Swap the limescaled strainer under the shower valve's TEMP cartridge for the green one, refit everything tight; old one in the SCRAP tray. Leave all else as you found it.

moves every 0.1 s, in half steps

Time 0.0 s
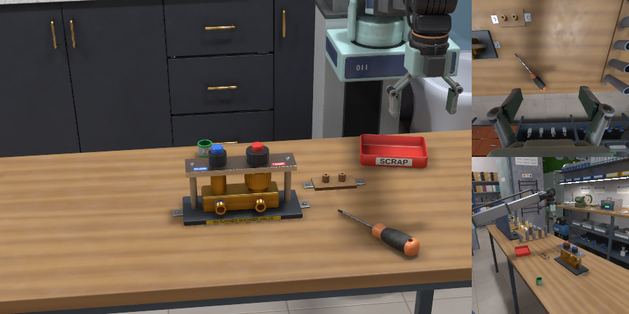C527 R582643565500600500600500507096e584593589

hold
B500495500
B500482500
B500467500
B500454500
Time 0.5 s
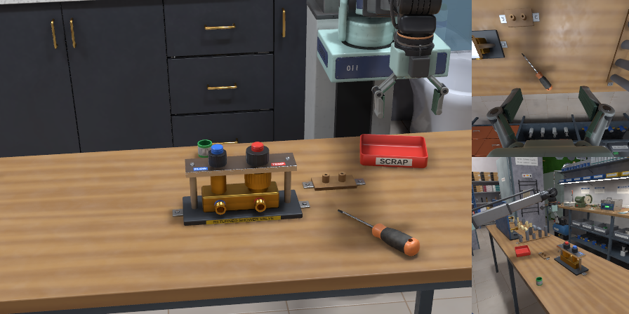C527 R572643564500600500600500507096e577593588

B500449500
B501451500
B501460500
B500475500
hold
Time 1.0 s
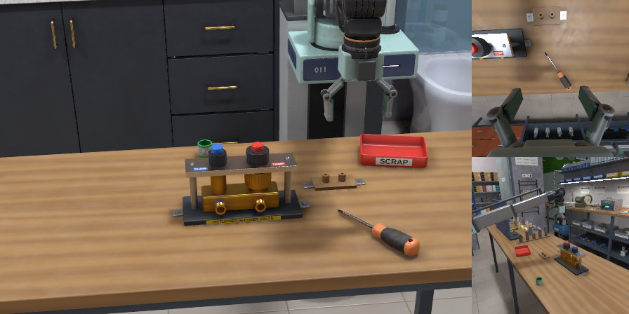C527 R551643563500600500600500507096e554593586

hold
hold
hold
hold
R477500508
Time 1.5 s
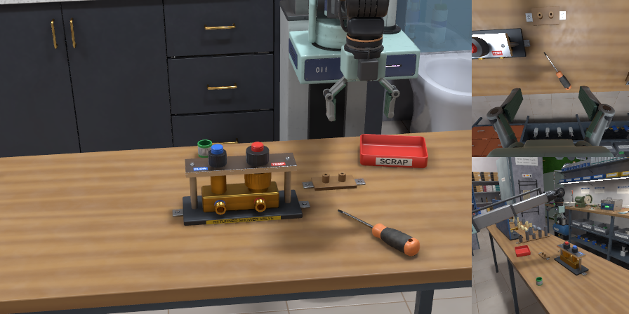C527 R552643563500600500600500507096e555593586

R450500516
R419500527
R398500532
R386500536
R380500537
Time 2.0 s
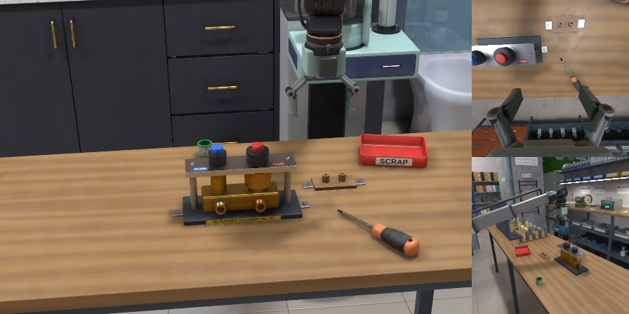C527 R533643569500600500600500507096e539593591

R383502539
R385504538
R392512535
R405522529
R432532521
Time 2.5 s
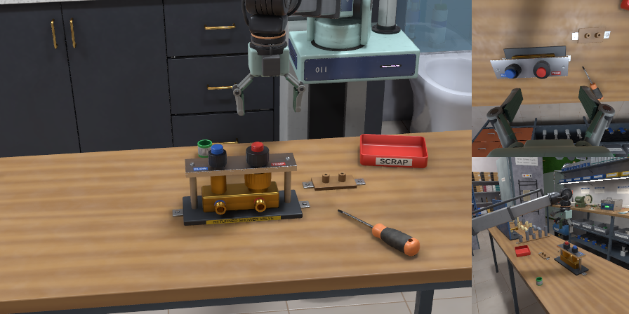C527 R509645576500600500600500507096e518594599

R457534513
R481526507
hold
hold
hold
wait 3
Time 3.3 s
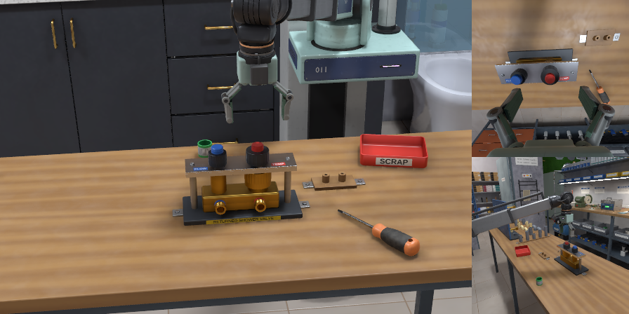C527 R505649577500600500600500507096e513599600

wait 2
R500514498500500500460
R497528496500500500460
R497546496500500500460
R498552498500500500460
R500548498500500500462
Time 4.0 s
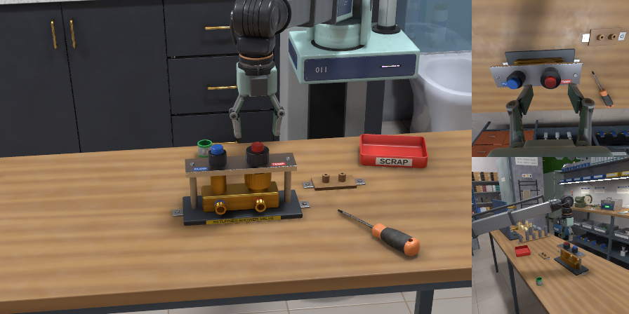C527 R505656577500600500600500507054e513604600

R500540500
R500524500
hold
hold
R500500500500500500475
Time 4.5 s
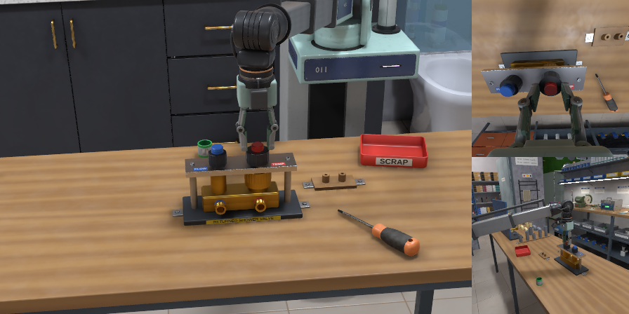C527 R505661577500600500600500507040e513609600

hold
hold
hold
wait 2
R500486500500500500490
R500474500
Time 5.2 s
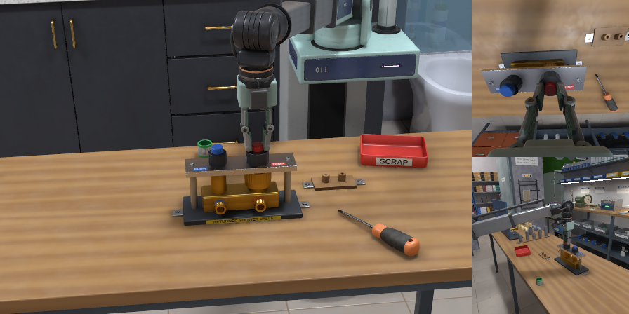C527 R505660577500600500600500507023e513609600

R500460500
R500460500
R499462508
R499466522
R499484547
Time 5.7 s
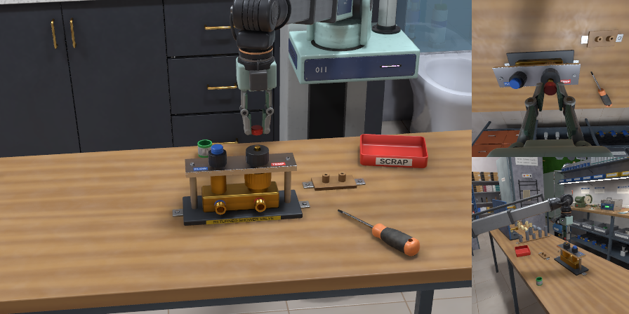C527 R505652579500600500600500507023e513602601

R499508571
R499546583
R499580583
R501606569
R500620551
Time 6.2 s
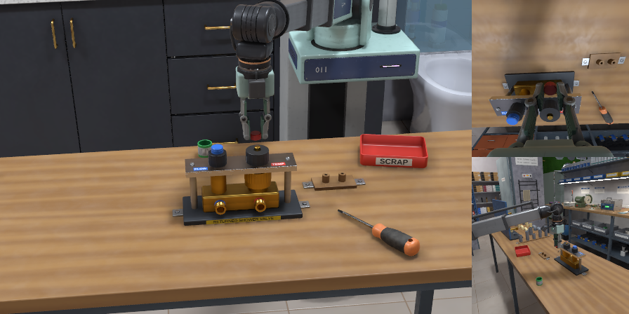C527 R505663594500600500600500507023e513611617

R499628535
R499630520
R500616512
R501596506
R500568502
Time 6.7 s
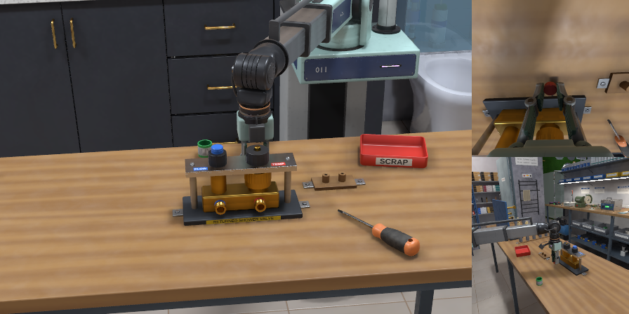C527 R505690599500600500600500507023e514635622

R500544500
R500524500
hold
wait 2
R500500500500500500517
hold
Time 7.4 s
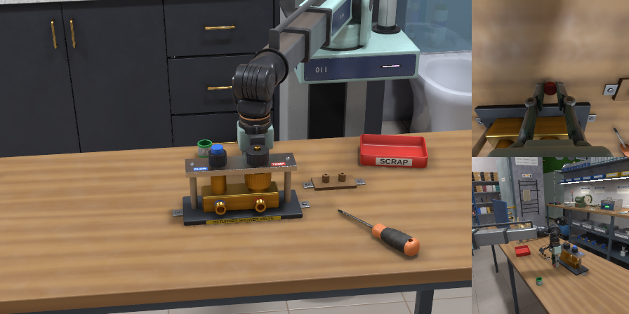C527 R505695599500600500600500507023e514640623

hold
hold
hold
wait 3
R500476500
R500450500
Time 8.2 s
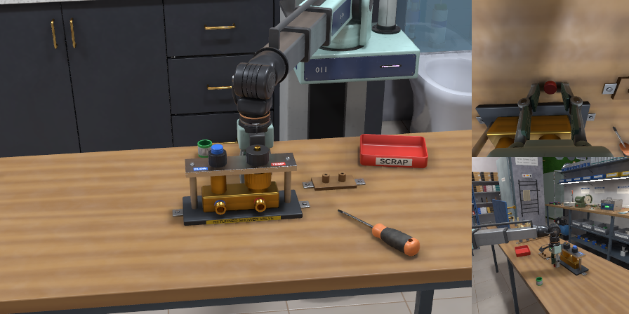C527 R505693599500600500600500507040e514639623

R499416496
R501396492
R501384482
R502384473
R499390456
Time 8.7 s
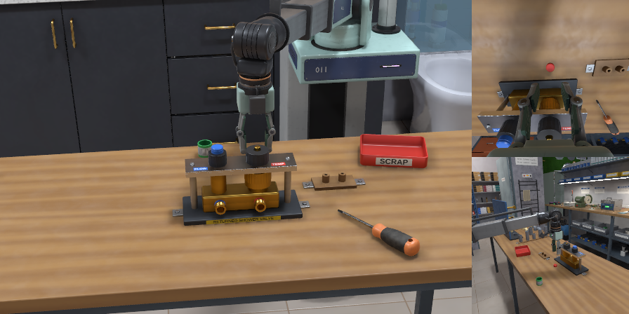C527 R505670596500600500600500507040e514620620

R501400439500500500522
R500422423
R501448415
R500478425
R501502443
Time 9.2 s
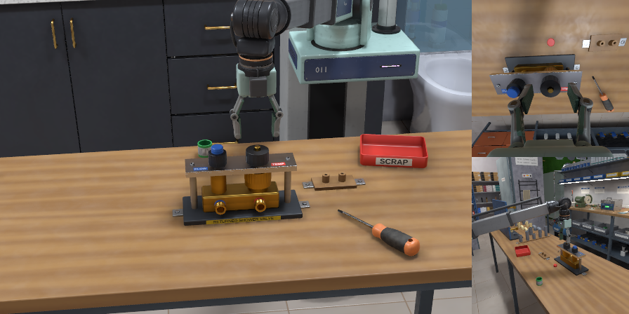C527 R505657580500600500600500507062e513606604

R501526467
R499542484
R499548496
R500544500
R500530500
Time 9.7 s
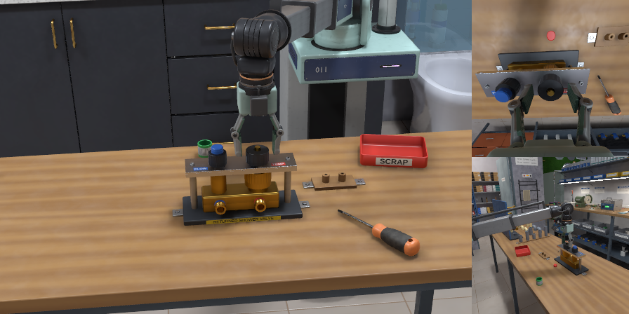C527 R505665577500600500600500507062e513612600

hold
hold
hold
R500500500500500500479
hold
hold
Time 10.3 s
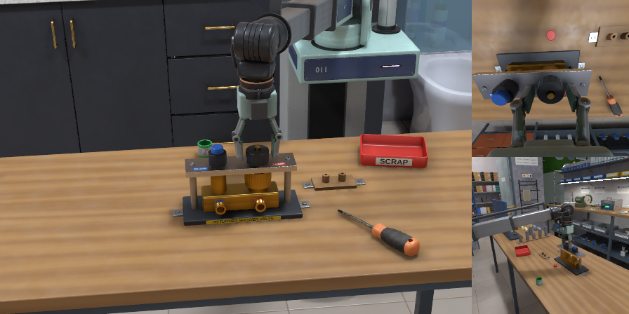C527 R505667577500600500600500507049e513614600

hold
hold
hold
R500500500500500500495
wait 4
R500476500
R500452500
R498430502
